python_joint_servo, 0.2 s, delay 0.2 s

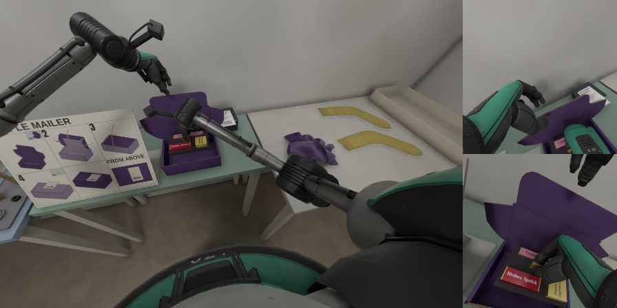R joints 45 6 -49 84 10 -78 62, 561 52 131, 3 22 -97, 99 -14 0, 0, tips 14 37 124, 23 49 125, 5 51 125, -11 42 56, -22 42 51. L joints 75 34 -62 91 51 -69 55, 618 71 307, 10 -26 -96, -99 2 -11, 29, tips 15 -25 124, 24 -68 126, 6 -69 125, -10 -40 66, -21 -39 59. Torso joints 328. Base. Camera 96 -18 577, 59 -16 -79, -24 -97 1
right.servo_j([0.779, 0.101, -0.862, 1.460, 0.174, -1.356, 1.084])
right.gripper.move(0.000)
right.move_thumb(0.014, 0.037, 0.124)
right.move_index(0.023, 0.049, 0.125)
right.move_middle(0.005, 0.051, 0.125)
right.move_ring(-0.011, 0.042, 0.056)
right.move_little(-0.022, 0.042, 0.051)
left.servo_j([1.314, 0.597, -1.081, 1.581, 0.884, -1.198, 0.956])
left.gripper.move(0.029)
left.move_thumb(0.015, -0.025, 0.124)
left.move_index(0.024, -0.068, 0.126)
left.move_middle(0.006, -0.069, 0.125)
left.move_ring(-0.010, -0.040, 0.066)
left.move_little(-0.021, -0.039, 0.059)
torso.move(0.328)
base.move(0.000, 0.000, 0.000)

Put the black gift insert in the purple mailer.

right.servo_j([0.735, 0.094, -0.882, 1.364, 0.141, -1.229, 1.085])
right.move_thumb(0.018, 0.058, 0.116)
right.move_index(0.021, 0.039, 0.121)
right.move_middle(0.005, 0.042, 0.120)
right.move_ring(-0.011, 0.043, 0.056)
right.move_little(-0.022, 0.042, 0.050)
left.servo_j([1.314, 0.597, -1.081, 1.582, 0.884, -1.198, 0.957])
left.move_index(0.023, -0.068, 0.126)
